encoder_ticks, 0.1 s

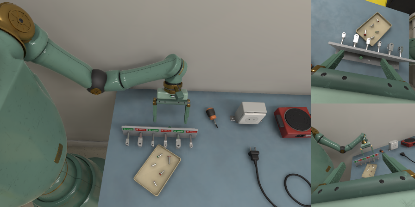R joints 31 45 -11 94 -86 96 -91, 463 -221 328, 6 98 -18, 99 -8 -8, 110. L joints 32 5 5 79 92 -139 149, 500 188 96, -1 -56 -83, -100 0 1, 108. Torso joints 391. Camera 458 -219 865, -2 53 -85, 100 4 0
2401,2554,1923,3113,1074,3144,1013,110,2418,2105,2110,2950,3089,463,3738,108,391

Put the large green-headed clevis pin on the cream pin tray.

2401,2555,1923,3113,1074,3144,1013,110,2411,2095,2121,2909,3017,532,3647,68,391
